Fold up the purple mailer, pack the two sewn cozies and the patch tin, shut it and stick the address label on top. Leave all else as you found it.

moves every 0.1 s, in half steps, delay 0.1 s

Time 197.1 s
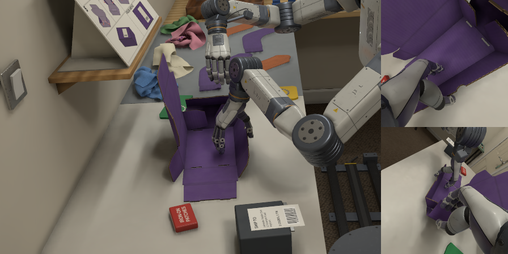C528 R512667638500600500494500400029t515525624i521568625m504569625r488570621l472571609e573645706 L516693586536593499593464497075t518485625i521396625m504394625r488393622l472397603e555657511

L465510495500502489500
L474516496499502491500
L485524499500502494500t500499499
L494534498t501496499m501494499
L499534497t501493499m501489499
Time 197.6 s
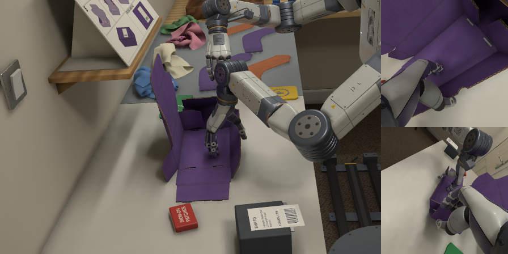C528 R513666638500600500494500400029t515525624i521568625m504569625r488570621l472571609e573645706 L510695585541591498591459495076t518489624i521397625m503400625r488393622l472397603e553655513

Lt502489500i501496499m502486498
L499532497t502486501i501494498m503484497r499500500
Lt502485501i501492497m504482497
Lt502485500i501490496m504482496
hold
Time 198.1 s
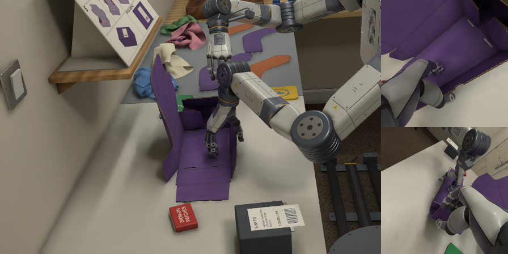C528 R513666638500600500494500400029t515525624i521568625m504569625r488570621l472571609e573645706 L510695585539592499592461495065t520478625i521397625m505399624r487393622l472397603e554656513

hold
hold
hold
Lt499506500i500497499m498498502
Lt500494500i500496498m497500503
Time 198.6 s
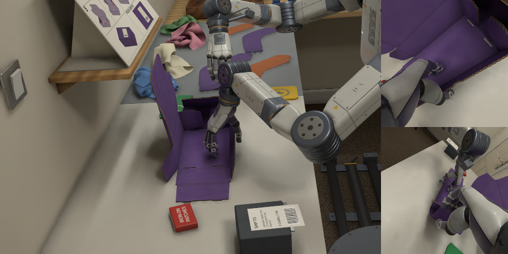C528 R513666638500600500494500400029t515525624i521568625m504569625r488570621l472571609e573646706 L510695585538592499592461495060t521471625i521396625m505397623r487393622l472397603e554656512

Li500494497m496502503
Lt500492500i501489496m496501503
Li502490496m496497502r501499499
Li502491497m497494501r502497499
Li503489496m498490500r501499500
